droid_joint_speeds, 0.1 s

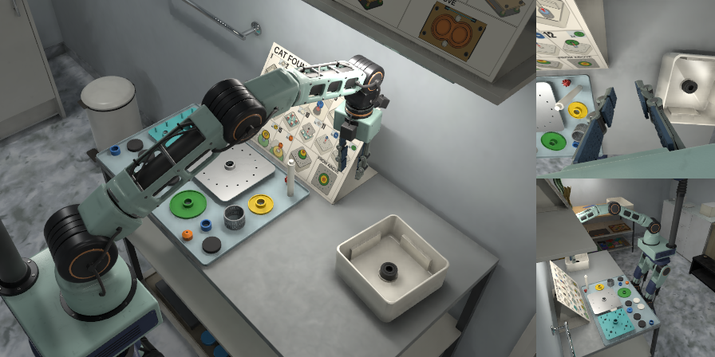R joints 12 58 13 51 -11 72 -14, 690 -78 198, 0 0 -100, 21 -98 0, 38. Torso joints 416. Base. Camera -137 -694 1205, 46 52 -72, 74 -67 -1

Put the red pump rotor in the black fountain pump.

[-0.34, 0.06, 0.03, 0.01, -0.05, -0.04, 0.09, 0.73, 0.000, 0.000, 0.000, 0.00]
